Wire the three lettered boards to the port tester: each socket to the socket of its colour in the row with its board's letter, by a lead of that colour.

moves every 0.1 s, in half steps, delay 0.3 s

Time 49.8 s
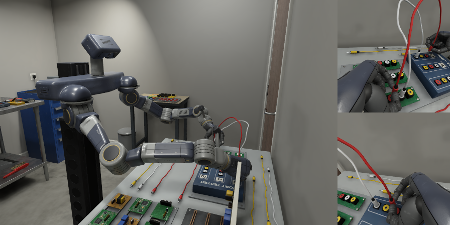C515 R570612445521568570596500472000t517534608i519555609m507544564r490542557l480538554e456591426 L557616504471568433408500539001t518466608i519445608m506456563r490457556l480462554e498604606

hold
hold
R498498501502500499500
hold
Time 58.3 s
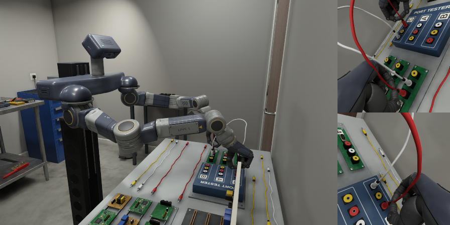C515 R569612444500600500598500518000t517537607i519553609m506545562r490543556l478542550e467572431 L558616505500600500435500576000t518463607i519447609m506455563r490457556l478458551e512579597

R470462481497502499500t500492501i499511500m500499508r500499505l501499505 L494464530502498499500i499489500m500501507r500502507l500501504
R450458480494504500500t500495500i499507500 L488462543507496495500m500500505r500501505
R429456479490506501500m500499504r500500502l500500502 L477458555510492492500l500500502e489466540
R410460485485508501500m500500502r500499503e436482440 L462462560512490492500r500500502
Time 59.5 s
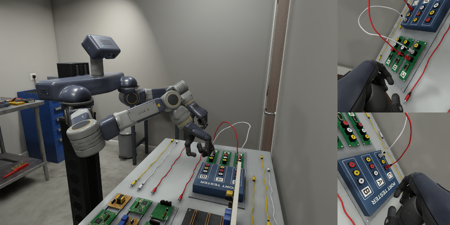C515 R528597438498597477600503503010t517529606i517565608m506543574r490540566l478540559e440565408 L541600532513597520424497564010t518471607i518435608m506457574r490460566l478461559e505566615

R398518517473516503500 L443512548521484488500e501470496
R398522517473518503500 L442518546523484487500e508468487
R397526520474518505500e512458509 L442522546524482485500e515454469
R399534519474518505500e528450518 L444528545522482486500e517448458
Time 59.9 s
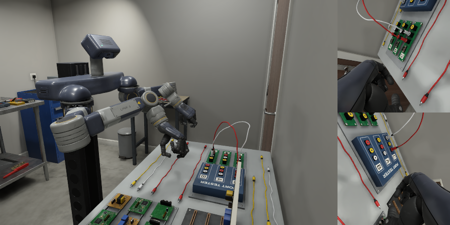C515 R504599440492591460599504491010t517529606i517565608m506543574r490540566l479539559e430560404 L528602544519592535416496555010t518471607i518435608m506457574r490460566l479461560e503561619

R402542518473516503500e551452529 L445534543522484486500e522452443
R411552517473516503500e572452542 L448546540521484488500e533462425
R421558516478514504500e593458558 L455554535517486490500e532474412
R445558511484510503500e587474560 L469554526512490492500e528490418
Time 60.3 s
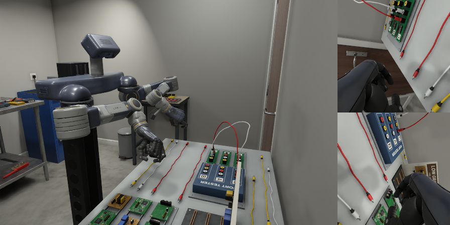C515 R482606443485582445597503477010t517529606i517565608m506543574r490540566l479539559e431552406 L516607555523582553410498543010t518471607i518435608m506457574r490460566l479461560e505551614

R467552508490506501500e570488554 L480550516509494495500e524502432
R482540504496504501500e547498536 L488540508e512506455
R492526501e524500521 L493526505e506504475
R496514501e512502510 L496514501500498500500e502500487
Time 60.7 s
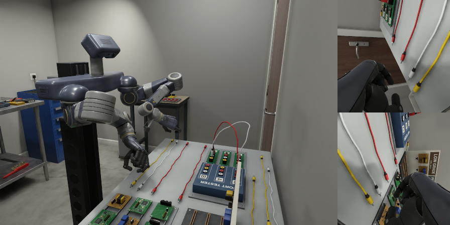C515 R467618445479573435595500469010t517529606i517565608m506543574r490540566l479539559e448544417 L508618562525573564406501535010t518471607i518435608m506457574r490460566l479461560e511546597

R499504503500500500500
R498500501
hold
R498502501 L496502501
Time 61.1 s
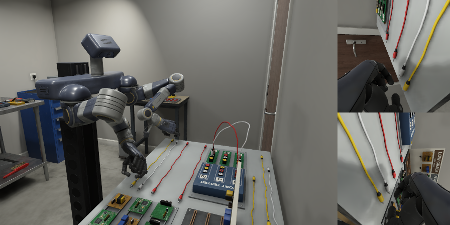C515 R465623446478572434595500468010t517529606i517565608m506543574r490540566l479539559e455544422 L507623563524572565406501534010t518471607i518435608m506457574r490460566l479461560e514547589

R495518504500502500500e516504515 L492514503e503500484
R493532505498504501500e531508527 L488526502e508500468
R495530504e527512522 L492526503501498502500e506506475
R496522501500502500500 L496520501e504510488
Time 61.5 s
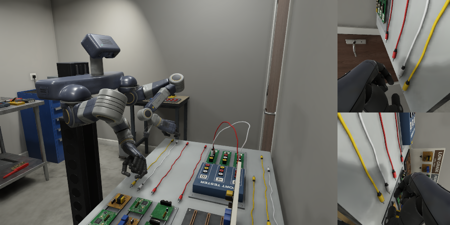C515 R465623446478572435595500468010t517529606i517565608m506543574r490540566l479539559e455544422 L507624563524572565406501534010t518471607i518435608m506457574r490460566l479461560e514547589

R494514502 L492512501
R492508503 L488508502
R492508503 L489508504
R492508503 L491508503
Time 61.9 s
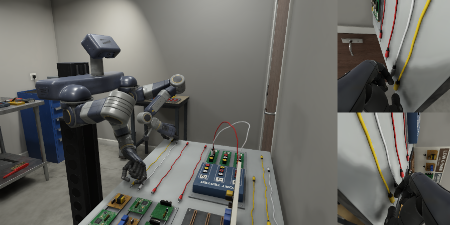C515 R465629446476572435594500466010t517529606i517565608m506543574r490540566l479539559e461547426 L506629563523572566406500533010t518471607i518435608m506457574r490460566l479461560e515548584

L492506503i500501500
hold
L498500501
hold
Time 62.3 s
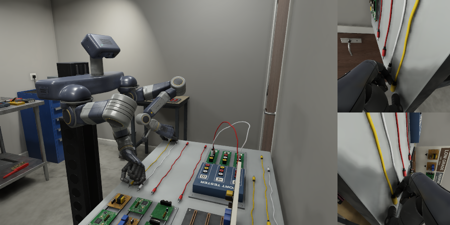C515 R464631447476572435594500466010t517529606i517565608m506543574r490540566l479539559e462549427 L504631564523572566406500533010t518471607i518435608m506457574r490460566l479461560e516551582

hold
R498502501t500504500i500496500 L498502501t500496500i500504500
Rt500505500i500495500 Li500505500
Ri501495500 L498504501t500496500
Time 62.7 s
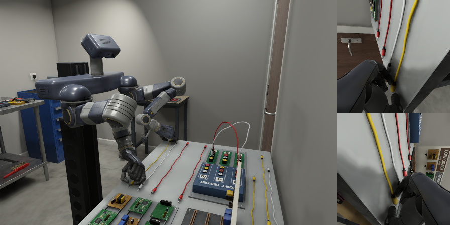C515 R463631447476572435594500466010t517529606i517565608m506543574r490540566l479539559e462549427 L504631564523572566406500533009t517470606i518435608m506457574r490460566l479461560e516551582

R496504501i501495500 Li501505500
Ri500495500 Li501505500
Rt500501500 Lt501498500
Rt500502500i500495500 Lt500497500i500505500
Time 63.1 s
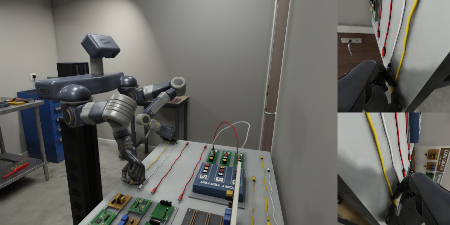C515 R464631447476572435594500466004t517534606i518561608m506543574r490540566l479539559e462549427 L504631564523572566406500533004t517467606i518439608m506457574r490460566l479461560e516552582

R496504501t500503500 Lt501502500i500501500
Rt501503498i501496498r500500499 Lt502491495i502509495m500500499r500500498l500500499
Rt502514492i503486492m500500497r500500497l500501498 Lt503481487i504518487m500500497r500500497l500500497
Rt504522484i505478484l500500497 Lt504474482i505524482r500500497
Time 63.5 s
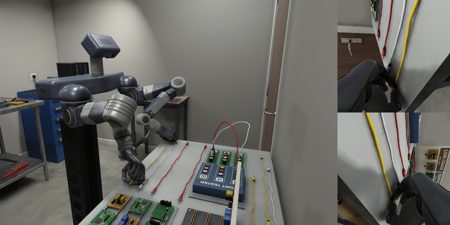C515 R464631447476572434594499466001t517535606i518559608m506543574r490540566l479539559e462549427 L504631564523572565406500533001t517465607i518442608m506457574r490460566l479461560e516552582

Rt504525481i506476481m500500497r500500497 Li505524482m500500497r500500497l501500497
Rt504526481i506475481m500500497r500500497l501500498 Lt504474480i505525481m500500497r500500497
Rm500500497r500500497l501501498 Lm500500497r500500497l501500498
Ri506474480l501499498 Lm500500497r500500497l500500498
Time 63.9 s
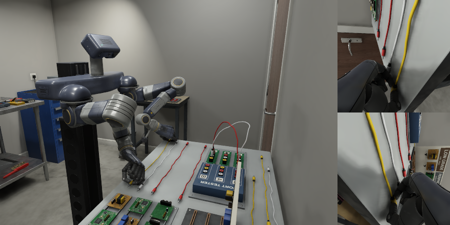C515 R464631447476572435594500466000t517536606i518558607m506543572r490540564l479539557e462549427 L504631564523572565406500533000t517464606i519442607m506457571r490460563l479461557e516552582

hold
Rm500500499 L498504501i506526480m500500497r500499497l500500498
hold
Lm500500497l500499498
hold
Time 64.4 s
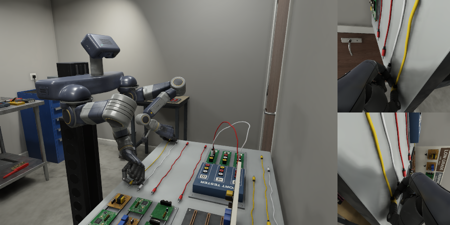C515 R464631447476572435594500466000t517537606i518559608m506543568r491540560l480538554e462549427 L504631564523572565406500533000t517464606i519442607m507456567r491460559l479460554e516552582

Lm500499498r499499499
hold
Lm500499499r499499499l500499499
hold
hold
Lr500499499l502503503
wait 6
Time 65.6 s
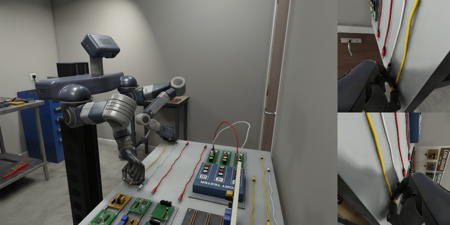C515 R464631447476572435594500466000t517537606i518559608m506543568r491540560l480538554e462549427 L504631564523572565406500533000t517464606i518442607m507455563r490458556l479462554e516552582

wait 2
Re498508494
Re491526486
Re485536476
R498502501e486528478 L498500501
R499494503503502501500e492502490 L497494499498498501500e496482495
R499486504504504501500e493478498 L497484497497496503500e494470500
R499476504507506502500e486464496 L497476497496494506500e492466518
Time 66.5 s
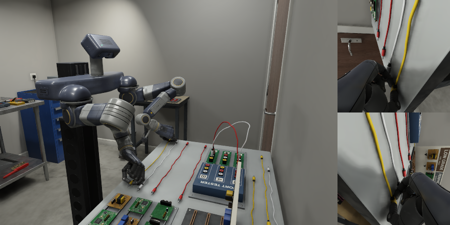C515 R464631447476572434594500466000t517537606i518559608m506543568r491540560l480538554e460553424 L504631564523572565406500533000t517464606i518442607m507455563r490458556l479462554e516552582

R499470504511510502500e473454490 L499472496493490509500
R501466504518516502500e457442481 L499466496488484513500
R503464503522520503500e439458466 L501462497485480516500e477486585
R505464502527524503500e428498447 L503464497483476519500e475520598
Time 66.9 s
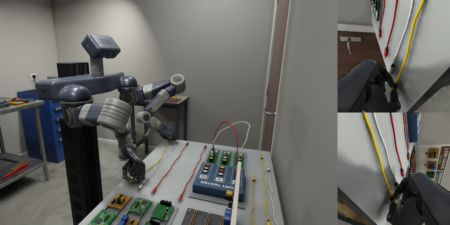C515 R464628447474574438593502463000t517537606i519559608m506543568r491540560l480538554e458550423 L504628563519574564405498530000t517464607i518442608m507455563r490458556l479462554e514547583

R507464502529524503500e423534440 L507464495481476519500e476540593
R515460501530522500500e431548448 L516460486477478519500e473540580
R524454502531520497500e440534464 L527456475474480516500e477534561
R538448506531516491500e453528474 L540450464471484513500
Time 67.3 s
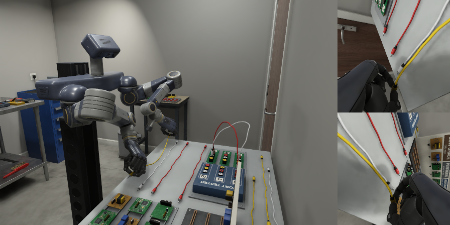C515 R464621449464582455586511451000t517537606i519559608m506543568r491540560l480538554e446543415 L503621562501582557402489517000t517464607i518442608m507455563r490458556l479462554e510544600

R550446508529512487500e469524484 L552446454469488509500
R557448510528506484500e480516490 L561444444468492505500
R561448510526502482500e487508492 L566448440468498501500
R563452511523500481500e495502498 L567454438470500498500
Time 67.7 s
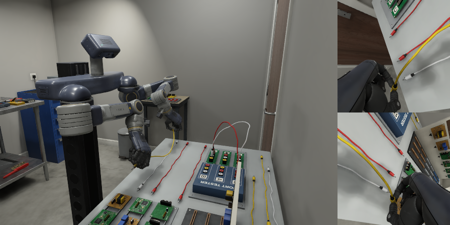C515 R470611450462590480579521442000t517537606i519559608m506543568r491540560l480538554e432551406 L509611556483590539402479505000t517464607i518442608m507455563r490458556l479462554e504551614

R564456513522500479500e495496498 L567458438470502498500
R566458513524498477500e497504499 L571464438467502497500
R569462514524496477500e506518500 L573470438467504497500
R571466515524494477500e513526502 L575478435467506497500
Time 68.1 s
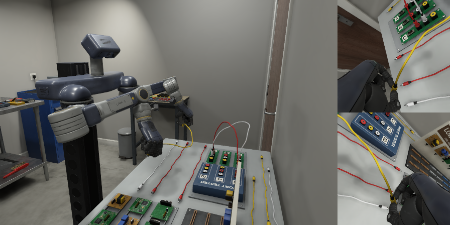C515 R484600453473596500580523445000t517537606i519559608m506543568r491540560l480538554e429553405 L523600542479596517403478507000t517464607i518442608m507455563r490458556l479462554e505552614

R572470517524494477500e515530501 L576486434467506497500e520550472
R572474517526492478500e518534504 L576492434467508497500e521556469
R574478516526492478500e518538504 L576500434465508498500e516550467
R574482518525490476500e522542503 L579506436465510498500e514546467
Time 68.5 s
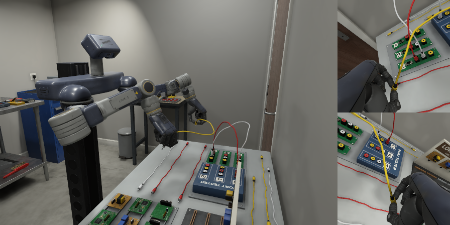C515 R502591457491598519586518452000t517537606i519559608m506543568r491540560l480538554e431557405 L542593525480598491403482517000t517464607i518442608m507455563r490458556l479462554e509560608

R574486518525490476500e525546510 L579510436465510498500
R575490520525490476500e526552512 L576514434465510498500
R578498517526490478500e524554513 L573518431465510498500
R582506515528492477500e528558520 L571522430463510498500
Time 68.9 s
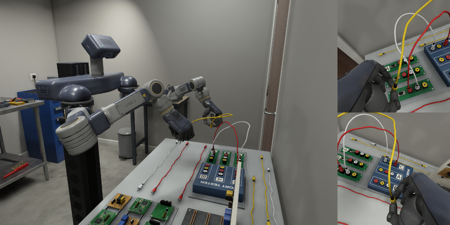C515 R520586462504593538591512461000t517537606i519559608m506543568r491540560l480538554e436566406 L560593510479592468405488527000t517464607i518442608m507455563r490458556l479462554e513570600

R582518511529494479500e528564524 L560528430464508500500
R580542505529496481500e525572529 L540540435467504503500
R576564498527496486500e522572532 L522550441472502506500
R565578492518498491500 L508554452480500505500
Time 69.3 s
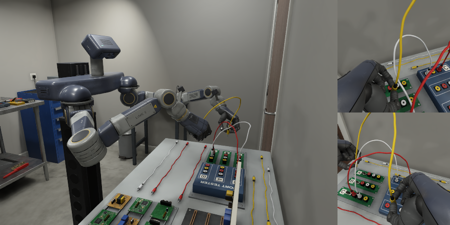C515 R538586466515581556595504469000t517537606i519559608m506543568r491540560l480538554e442578411 L576597494476581447407497537000t517464607i518442608m507455563r490458556l479462554e515580587

R554582489511500494500 L503556467488500502500
R537574491 L501550480
R521560494502502499500 L501540491498498501500
R509542497 L499526498
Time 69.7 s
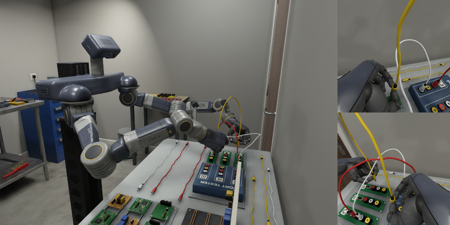C515 R553598465519570569596501472000t517537606i519559608m506543568r491540560l480538554e446588416 L581606483472570434408500538000t517464607i518442608m507455563r490458556l479462554e514587579

R502528499 L498518501
hold
R498502501
hold
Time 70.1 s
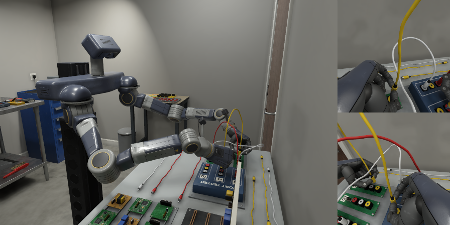C515 R559611464520568571596501472000t517537606i519559608m506543568r491540560l480538554e448596421 L582615480472568432407500538000t517464607i518442608m507455563r490458556l479462554e512592576

hold
hold
hold
hold
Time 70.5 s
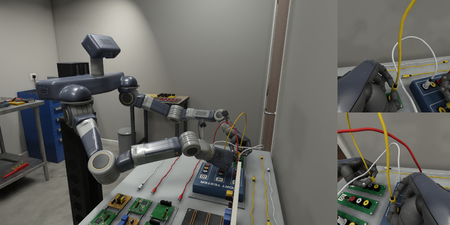C515 R559613463521568570596501471000t517537606i519559608m506543568r491540560l480538554e447597421 L582616480472568432407500538000t517464607i518442608m507455563r490458556l479462554e512592575

R497500503496500499500e503490497 L494500500
R496502506492500501500 L494504500
R497504503 L494506502
R497506503 L496508501
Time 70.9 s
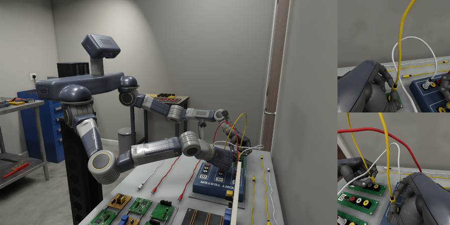C515 R559613463521568570596500471000t517537606i519559608m506543568r491540560l480538554e447597421 L582616480472568432407500538000t517464607i518442608m507455563r490458556l479462554e512592575

R497510503 L498508501
R498510501 L498510501
R498510501 L496510501
R498512501 L496510501
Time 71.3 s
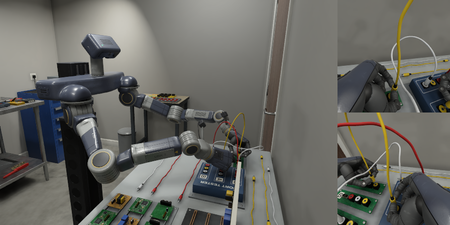C515 R559615464520571568596500471000t517537606i519559608m506543568r491540560l480538554e447595420 L581618480472568432407500538000t517464607i518442608m507455563r490458556l479462554e512593576

R498514501 L498514501
R498516501 L498518501
R498512501
L496510501
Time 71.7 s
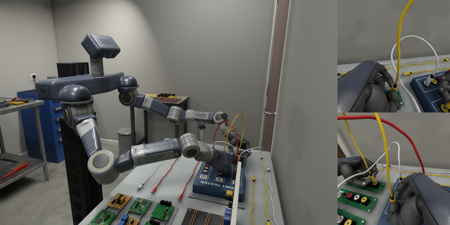C515 R559617464521570568596500471000t517537606i519559608m506543568r491540560l480538554e447597421 L581620480473568432407500538000t517464606i518442608m507455563r490458556l479462554e511594575

hold
hold
R498504501t502514491i503485491 L496504501t502486491i503515491l500500501
R498498501t499500500i500499500 L496498501t499500500i500501500l500500501
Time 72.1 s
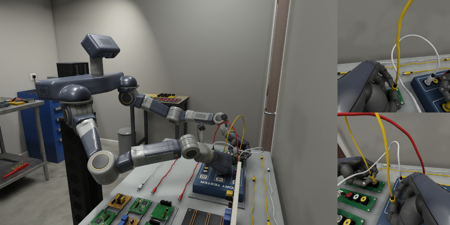C515 R559617464521570568596499471000t518537606i519559608m506543568r491540560l480538554e447597421 L581620480473568432407501538000t517464606i518442608m507455563r490458556l479462554e511595575

R499496503t500499500i500501500 L496496501t500501500i500499500l501500500
R497496503498498501500t500497500i500503500 L496496501501502497500t500503500i499497500l501500500
R496492501489494500500t500496500i500504500 L496492501508506493500t500504500i499496500
R498490501481490500500t500495500i500505500m500500502r500500501l500500501 L497488499517512488500t500505500i499495500m500501503r500501502l500500501
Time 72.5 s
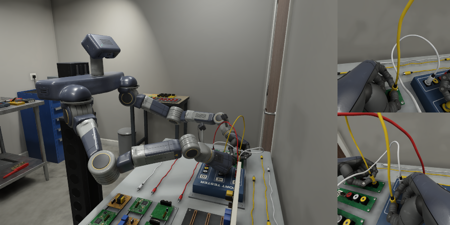C515 R559617464520571568596500471000t517536607i518558608m506543568r491540560l480538554e447597421 L582620480472568432407500538001t517464607i519442608m507455563r490458556l479462554e511594575

R501486502467482501500i500503500m500500504r500500502l500500502 L499484498529520479500i500497500m500501507r500502506l500500503
R501484502455474503500m500500505l500501504e539440503 L499484498539526471500m500502507r500501505e519440470
R501482504446470504500m500500504r500500502e541430507 L497480497545530467500m500500506
R499482504444468503500i499499500r500500502l500501503 L497480499547530466500m500500505r500500502l501500502
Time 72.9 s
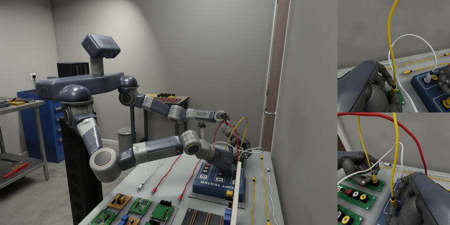C515 R559616464516578561597498477007t517531606i518564608m506543569r491540561l479538555e449595421 L581619480473576441410502544008t517469607i518437608m507456564r490458557l479462555e512592574

R499482504444468503500 L497482497547530466500r500500502
R499484504448472504500m500500501r499500502 L495484498544530469500r500500502l500500501
R499486504458478502500 L495486498536524475500t500499500r500500502l500499501
R499490503471484502500r500500502 L496490499526516482500m500500501r500500502
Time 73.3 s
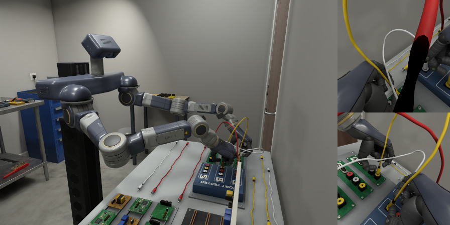C515 R559613463503596528600496502008t517530606i518564608m506543573r491540564l479539559e457581422 L582617481485596475423505564008t517470607i518436608m507457573r490459562l479462558e515579567

R498494501485492501500 L496496501512508492500r500500502l500499501
L498498501503502497500
Lr500501501
L496498501
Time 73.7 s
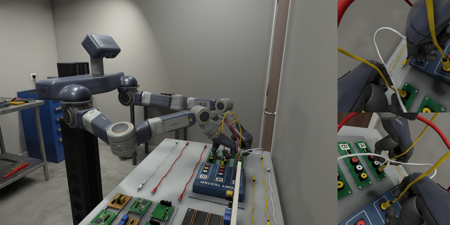C515 R559611462499600500599501517008t517530606i518564608m506543574r490540566l479539559e462573426 L582614481499600500435499576008t517470607i518436608m507457574r490459564l479461559e515572560

hold
hold
hold
hold
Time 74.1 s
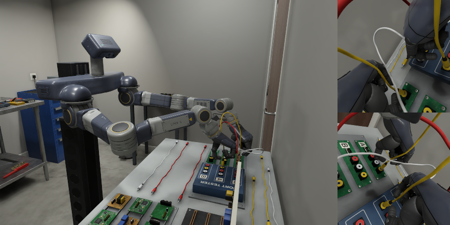C515 R559611462499600500598501517008t517530606i518564608m506543574r490540566l479539559e463572426 L583614481500600501435499576007t517469607i518436608m507457574r490460566l479461560e515571560

hold
L496500501
hold
hold
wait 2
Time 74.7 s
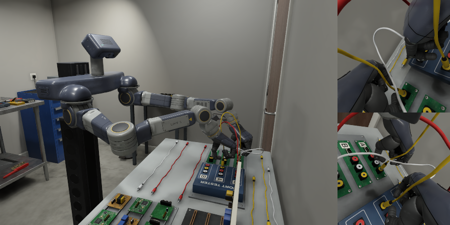C515 R559611462499600500599501517008t517530606i518564608m506543574r490540566l479539559e463572426 L582615481500600501435499576007t517469607i518436608m507457574r490460566l479461560e515572560

R497504503499498498500t500505500i501495500 L496502501t500495500i500505500
R499508503 L498504501
Ri501494500 L498504501499502498500i500505500
Rt500502500i500494500 Li500505500
Ri500494500 Li501505500
R496500501t500502500i501494499 Lt500499500i501505500
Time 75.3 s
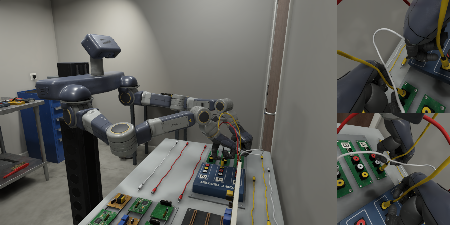C515 R559612462500600500598500518002t517534606i518559608m506543574r490540566l479539559e462573426 L583615481500600501435500576001t517465607i518440608m507457574r490460566l479461560e515572560

R496502501t500502500i500499499 L497500503t500498500i501505500
R496506501t500501499i500497498r500500499 L497506503t500497500i500500499
R496514501t501503497i501495497m500500498r500500498l500500498e500500500 L497514503t500499498i500503498m500500499
R496524501t501504497i501494497m500500497r500500497 L497524503t501496497i501506497m500500497r500499498l500500498
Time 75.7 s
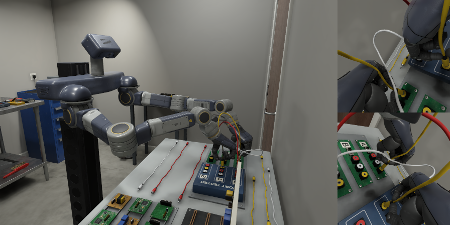C515 R559613462500600500598500518000t517536607i519554609m507543574r490540566l479539559e462573426 L583616481501600500436500577000t517464607i519446609m507457574r490460566l479461560e515572560

R497530499t501504498m500500497r500500497l501500497 L497530503t501496497r500500497l501500497
R496538499m500500497r500500497 L497536503m500500497r500500497
R497546499m500500497r500500497l501500498 L499544503m500500497r500500497l501499497
R497554499i501494500m500500497r500500497l500500498 L499552503m500500497r500500497
